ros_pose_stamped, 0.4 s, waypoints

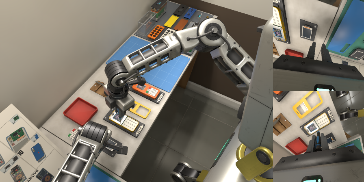R 454 31 111, 0 0 -100, -99 15 0, 16. L 426 178 61, 20 -7 -98, -22 97 -11, 20. Base. Camera 160 307 759, 38 -48 -79, -76 -65 3
right_pose: {position: {x: 0.4544, y: 0.0307, z: 0.1111}, orientation: {x: 0.653, y: -0.757, z: 0.001, w: 0.000}}
right_gripper: {position: 0.0158}
left_pose: {position: {x: 0.4260, y: 0.1779, z: 0.0606}, orientation: {x: -0.115, y: 0.988, z: -0.044, w: 0.094}}
left_gripper: {position: 0.0201}
base: {forward: 0.0000, left: 0.0000, turn_left: 0.000}

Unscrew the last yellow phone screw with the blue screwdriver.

right_pose: {position: {x: 0.4546, y: 0.0317, z: 0.1055}, orientation: {x: 0.700, y: -0.714, z: 0.001, w: 0.000}}
right_gripper: {position: 0.0000}
left_pose: {position: {x: 0.4260, y: 0.1775, z: 0.0605}, orientation: {x: -0.113, y: 0.988, z: -0.043, w: 0.093}}
base: {forward: -0.0005, left: 0.0001, turn_left: 0.000}
